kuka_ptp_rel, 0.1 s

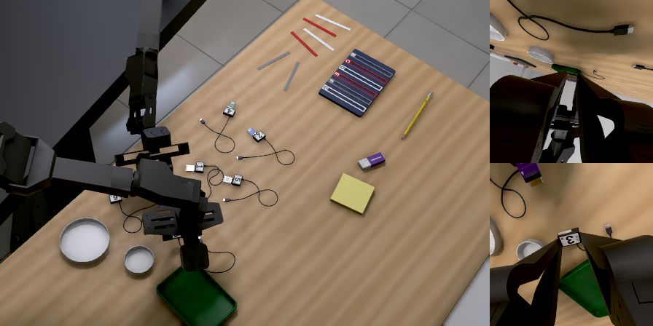R joints 29 50 52 5 86 72, 520 -201 41, -17 0 -99, 69 71 -11, 24. L joints 62 58 53 -47 21 61, 446 -150 54, 60 -58 -55, 65 75 -9, 14. Camera 875 -709 1279, -22 50 -84, 86 51 7

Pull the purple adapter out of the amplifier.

R: PTP_REL {A1 0.00, A2 0.00, A3 0.01, A4 -0.09, A5 -0.18, A6 -0.06}
R: GRIP(14.2)
L: PTP_REL {A1 0.01, A2 -0.05, A3 0.18, A4 -0.61, A5 0.01, A6 0.67}
L: GRIP(4.0)
